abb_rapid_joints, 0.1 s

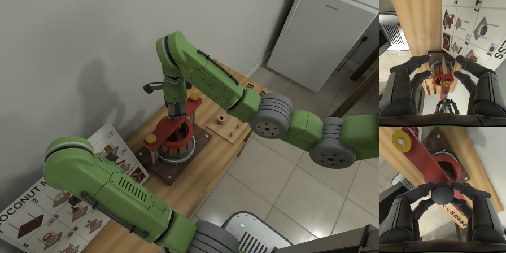R joints -15 28 56 34 109 160 161, 603 -63 282, 0 0 -100, 79 -61 0, 30, tips 19 -23 146, 18 23 146, -18 22 146, -18 -23 146. L joints 11 5 83 31 134 152 -66, 571 222 295, 11 -26 -96, 99 2 11, 50, tips 19 33 146, 18 -33 146, -18 -34 146, -18 33 146. Torso joints 733. Base. Camera 293 300 928, 30 -45 -84, -78 -62 5
T_ROB_R: MoveAbsJ [-14.6,27.7,55.9,33.7,109.1,160.1,161.4], vmax, fine, tool0;
T_ROB_R: g_MoveTo 29.9;
T_ROB_R: Set_thumb [19.5,-22.6,145.6];
T_ROB_R: Set_index [18.4,23.4,145.6];
T_ROB_R: Set_middle [-18.4,22.2,145.7];
T_ROB_R: Set_ring [-18.4,-23.2,145.8];
T_ROB_L: MoveAbsJ [10.9,5.4,82.5,31.1,133.9,152.3,-66.4], vmax, fine, tool0;
T_ROB_L: g_MoveTo 49.9;
T_ROB_L: Set_thumb [18.8,33.2,146.2];
T_ROB_L: Set_index [18.4,-32.7,146.5];
T_ROB_L: Set_middle [-18.4,-33.6,146.4];
T_ROB_L: Set_ring [-18.4,32.7,146.4];
Set_torso [732.6];
Set_base [0.0,0.0,0.0];

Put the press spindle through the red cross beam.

T_ROB_R: MoveAbsJ [-14.6,27.4,56.3,33.3,109.8,159.3,158.6], vmax, fine, tool0;
T_ROB_R: g_MoveTo 32.1;
T_ROB_R: Set_thumb [18.5,-24.2,145.6];
T_ROB_R: Set_index [18.4,24.4,145.6];
T_ROB_R: Set_middle [-18.4,23.2,145.7];
T_ROB_R: Set_ring [-18.4,-24.1,145.8];
T_ROB_L: MoveAbsJ [10.9,5.5,82.5,31.1,133.9,152.3,-66.4], vmax, fine, tool0;
T_ROB_L: g_MoveTo 50.2;
T_ROB_L: Set_index [18.4,-32.9,146.5];
T_ROB_L: Set_middle [-18.4,-33.9,146.5];
T_ROB_L: Set_ring [-18.4,32.8,146.2];
